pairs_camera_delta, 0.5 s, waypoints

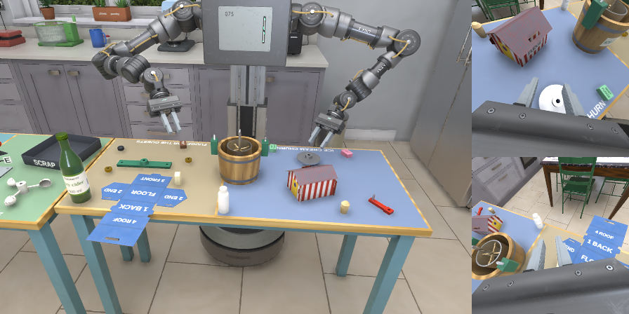R -213 -95 1055, 41 87 -27, -85 25 -46, 21. L 330 -57 1251, -56 83 -6, -65 -39 65, 48. Base. Camera 702, 1 -85 -52

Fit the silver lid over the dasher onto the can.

R: position x=-57 y=+11 z=-13 rotation rx=-1.4 ry=+12.7 rz=+5.8 | L: position x=-1 y=-1 z=+52 rotation rx=+0.9 ry=+3.1 rz=+1.1 | base forward=+0 left=+0 turn_left=+0.0
